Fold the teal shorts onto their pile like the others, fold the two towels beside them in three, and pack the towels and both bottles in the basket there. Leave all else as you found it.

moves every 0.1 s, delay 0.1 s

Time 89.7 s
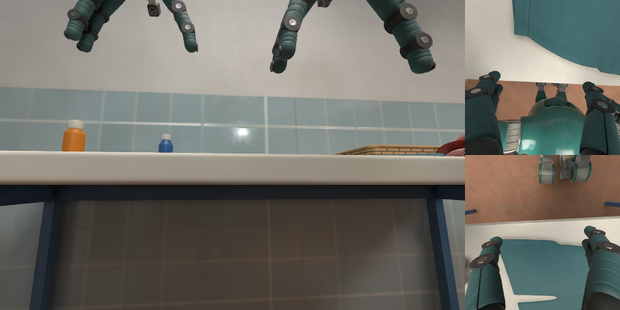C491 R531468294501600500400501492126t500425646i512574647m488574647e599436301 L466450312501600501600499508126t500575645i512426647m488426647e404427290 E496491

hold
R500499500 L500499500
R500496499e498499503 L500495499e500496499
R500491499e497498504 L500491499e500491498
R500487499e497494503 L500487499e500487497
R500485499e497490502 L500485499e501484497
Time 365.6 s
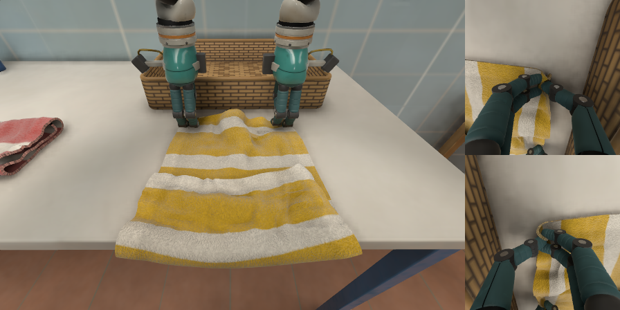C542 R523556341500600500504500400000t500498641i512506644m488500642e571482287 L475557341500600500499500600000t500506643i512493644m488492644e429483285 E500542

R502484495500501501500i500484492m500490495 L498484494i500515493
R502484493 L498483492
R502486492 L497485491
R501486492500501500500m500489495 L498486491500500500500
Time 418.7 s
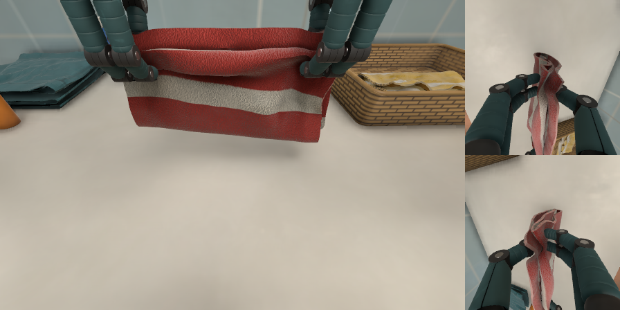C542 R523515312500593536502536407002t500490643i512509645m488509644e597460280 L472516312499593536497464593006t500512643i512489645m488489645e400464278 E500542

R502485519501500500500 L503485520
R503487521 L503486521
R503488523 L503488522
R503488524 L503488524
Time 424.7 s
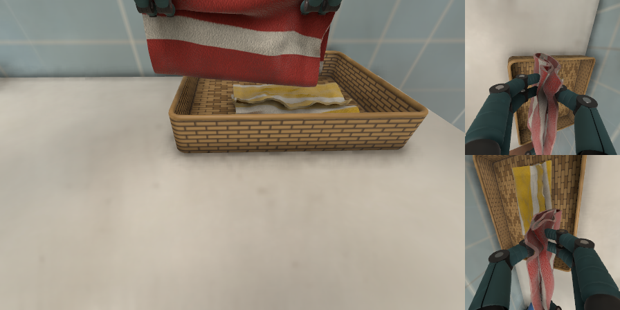C542 R525505332499593537502537407002t500490643i512509645m488509644e596456282 L474505331499593537497463593006t500512643i512489645m488489645e409459282 E500542

B507470500
B507471500
B506473500
B506475500
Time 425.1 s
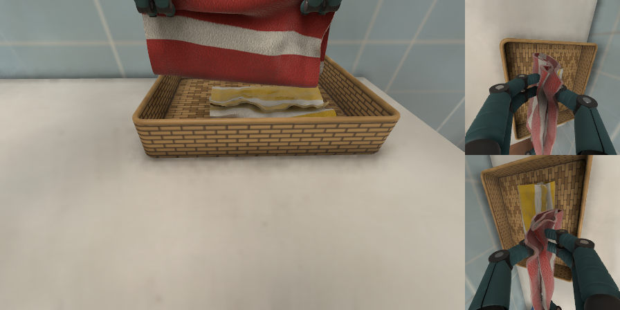C542 R525505332499593537502537407002t500490643i512509645m488509644e596456282 L474505331499593537497463593006t500512643i512489645m488489645e409459282 E500542

B505478500
B505480500
B504482500
B504484500
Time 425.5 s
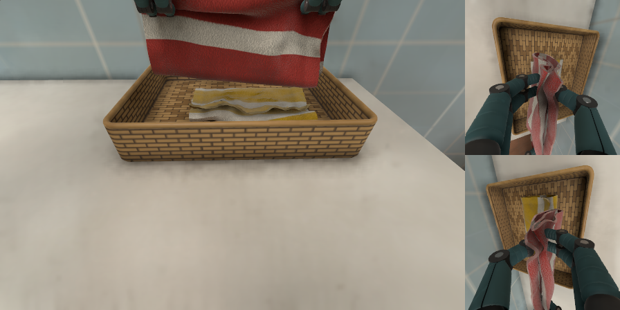C542 R525505332499593537502537407002t500490643i512509645m488509644e595456282 L474505331499593537497463593006t500512643i512489645m488489645e408459282 E500542

B503487500
B502490500
B502492500
B501495500
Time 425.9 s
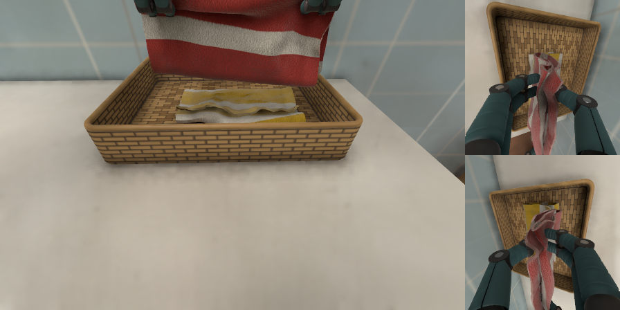C542 R525505332499593537502537407002t500490643i512509645m488509644e594456281 L474505331499593537497463593006t500512643i512489645m488489645e407459281 E500542

hold
hold
hold
hold
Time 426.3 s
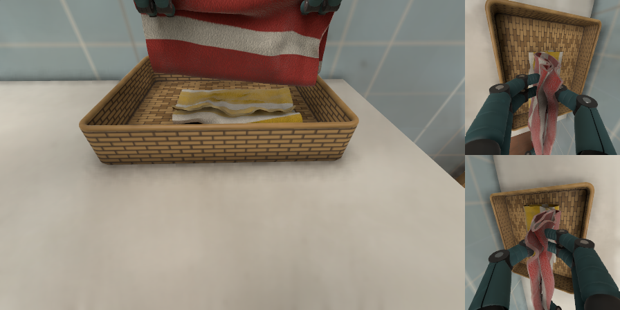C542 R525505332499593537502537407002t500490643i512509645m488509644e594456281 L474505331499593537497463593006t500512643i512489645m488489645e407459281 E500542

hold
hold
hold
hold
